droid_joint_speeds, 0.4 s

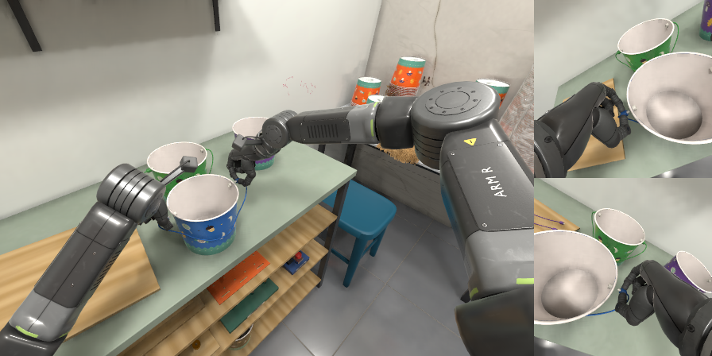R joints 109 37 -125 76 112 -31 16, 624 -190 126, -6 20 -98, 95 31 0, 0, tips 18 36 105, 19 56 107, 7 45 62, -10 43 56, -22 42 51. L joints 55 6 -45 95 13 -103 69, 551 12 126, 7 -19 -98, -94 -34 0, 0, tips 18 -36 106, 19 -56 108, 7 -45 63, -11 -43 55, -22 -42 51. Torso joints 302. Base. Camera 91 -37 566, 72 -32 -61, -40 -92 1

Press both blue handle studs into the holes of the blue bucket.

[-0.04, 0.02, 0.10, 0.08, -0.21, -0.03, 0.18, 1.00, 0.000, -0.002, 0.003, 0.001, -0.001, -0.003, 0.000, 0.000, 0.000, 0.000, 0.000, 0.000, 0.000, 0.000, 0.000, 0.10, 0.04, -0.13, -0.06, 0.12, 0.05, 0.12, 0.99, 0.000, 0.000, 0.000, 0.000, 0.000, 0.000, 0.000, 0.000, 0.000, 0.000, 0.000, 0.000, 0.000, 0.000, 0.000, 0.002, 0.000, 0.000, 0.000]
